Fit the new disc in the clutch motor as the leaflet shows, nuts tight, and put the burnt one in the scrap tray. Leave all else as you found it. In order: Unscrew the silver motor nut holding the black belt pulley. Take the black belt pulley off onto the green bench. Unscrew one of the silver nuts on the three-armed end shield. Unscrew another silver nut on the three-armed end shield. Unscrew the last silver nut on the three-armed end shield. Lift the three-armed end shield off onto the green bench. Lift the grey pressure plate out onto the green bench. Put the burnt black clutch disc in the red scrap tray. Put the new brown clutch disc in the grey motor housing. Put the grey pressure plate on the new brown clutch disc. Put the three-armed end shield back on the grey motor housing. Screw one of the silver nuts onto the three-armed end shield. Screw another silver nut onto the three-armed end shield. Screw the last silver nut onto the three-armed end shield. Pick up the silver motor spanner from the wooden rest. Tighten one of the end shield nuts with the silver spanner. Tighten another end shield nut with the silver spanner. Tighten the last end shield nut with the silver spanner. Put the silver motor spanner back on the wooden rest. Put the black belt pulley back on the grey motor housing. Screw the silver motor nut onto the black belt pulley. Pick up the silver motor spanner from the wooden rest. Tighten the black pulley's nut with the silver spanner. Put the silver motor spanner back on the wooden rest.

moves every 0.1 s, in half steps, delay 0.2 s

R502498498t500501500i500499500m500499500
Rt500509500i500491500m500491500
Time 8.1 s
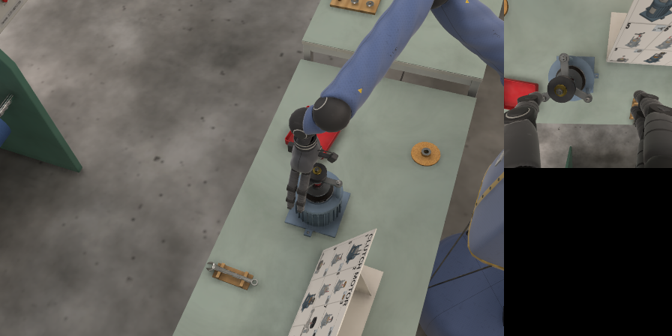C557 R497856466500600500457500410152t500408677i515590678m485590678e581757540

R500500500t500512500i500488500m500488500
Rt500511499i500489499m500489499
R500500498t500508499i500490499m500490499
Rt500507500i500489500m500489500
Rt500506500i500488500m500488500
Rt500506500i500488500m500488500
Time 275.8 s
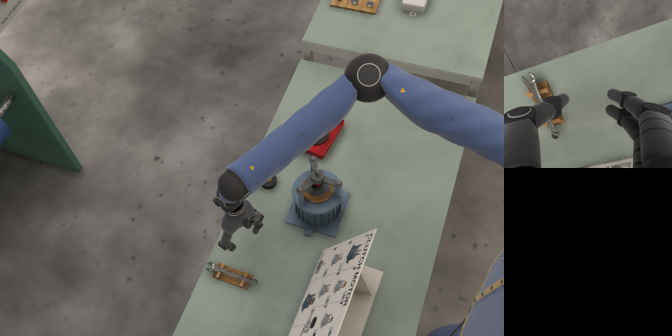C557 R445906453500600500573500568065t500455677i515543678m485543678e539779487

R544494620500546498500
R544494618500546498500e552508564
R542494615500546498500
R541492611502544498500
R539494602502540500500
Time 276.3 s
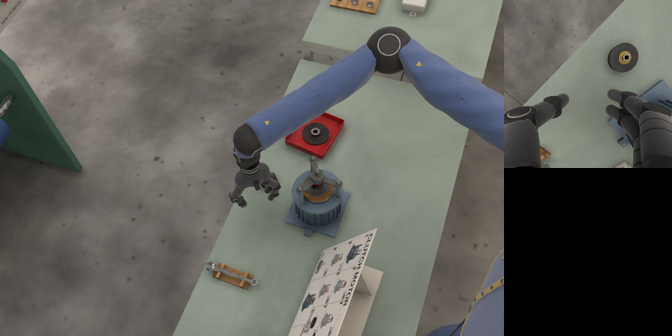C557 R457905485500600499595500531066t500455677i515543678m485544678e555781510

R527494576502530500500
R518496548500520498500
R507496518
R502496502
R500496498502500500500
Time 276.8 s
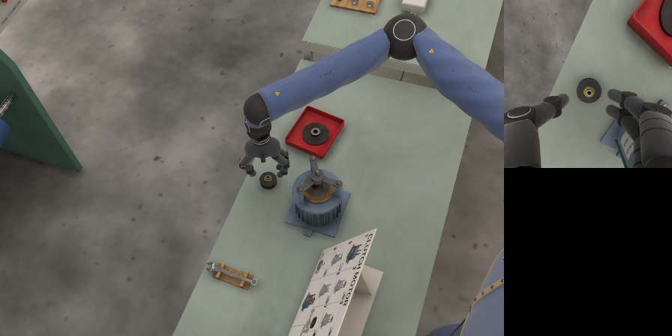C557 R465905507500600499600500502066t500455677i515543678m485544678e567783522

hold
hold
R501496496
hold
R499496496
R499496494
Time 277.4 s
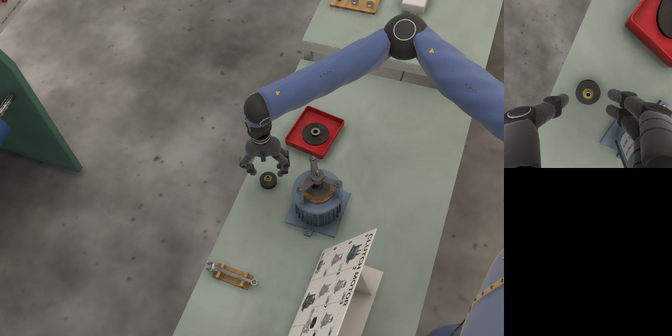C557 R465905507500600500600500502066t500455677i515543678m485544678e567783522

hold
hold
hold
R500506498
R500518498
R501534496
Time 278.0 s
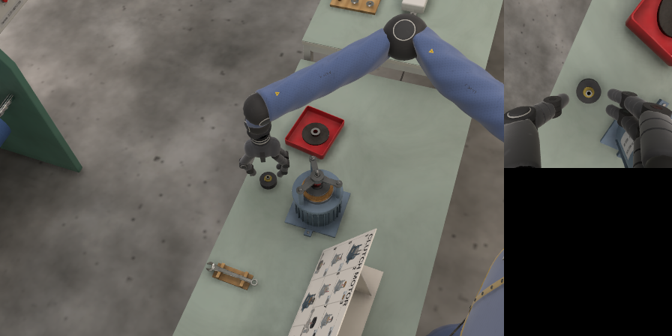C557 R464904507500600500600500502066t500455677i515543678m485544678e567783522

R501542496
R501542496
R500534498
R502520498
R503510496
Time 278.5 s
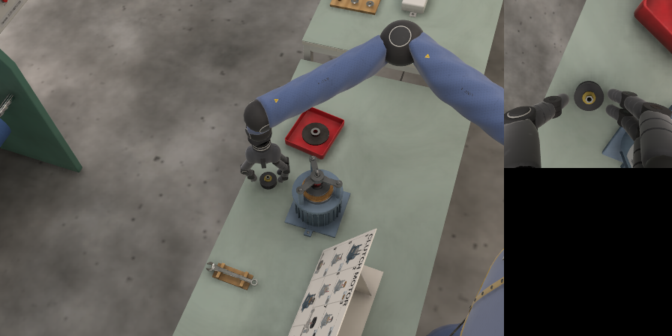C557 R464914507501600500600499502066t500455677i515543678m485544678e565789522

hold
hold
hold
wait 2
R502498500
hold
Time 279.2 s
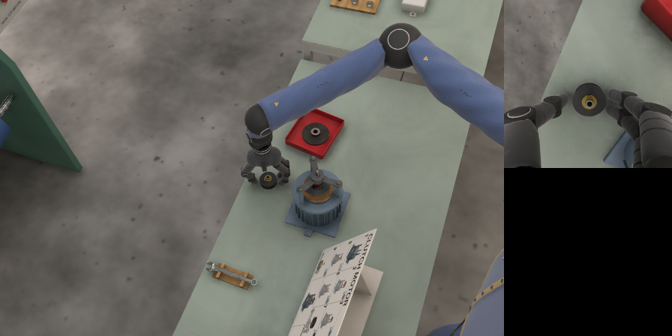C557 R464917507500600500600500502066t500455677i515543678m485544678e565791522

hold
hold
Rt500505500i500495500m500495500
hold
Rt500506500i500495500m500495500
Rt500506500i500495500m500495500
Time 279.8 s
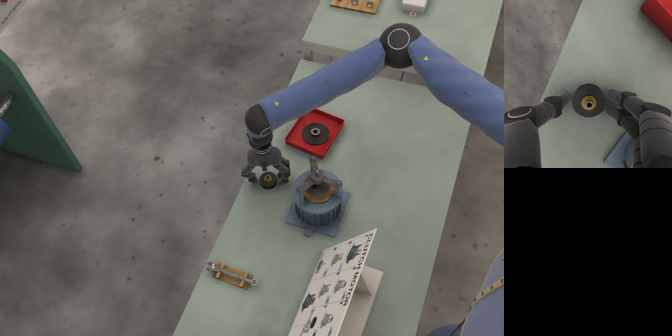C557 R464917507500600500600500502062t500457677i515541678m485542678e565791523

Rt500506500i500495500m500495500
Rt500506500i500495500m500495500
Rt500501499i500499500m500499500
Rt500507498i500496499m500496499
Rt500512496i500491498m500491498
Rt500517495i500488497m500488497
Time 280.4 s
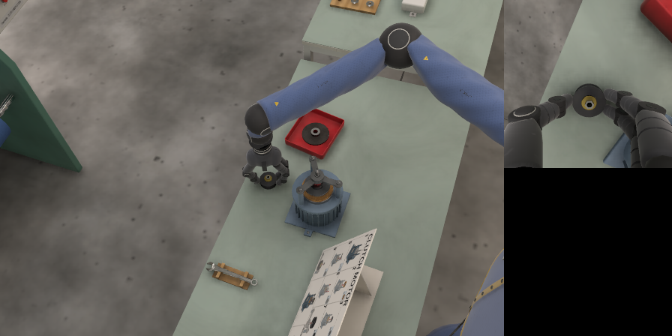C557 R464917507500600500600500502051t500463677i515536678m485537678e565791523

Rt500516496
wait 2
R500492498
R500486498
R502474498
R503464496e501480496
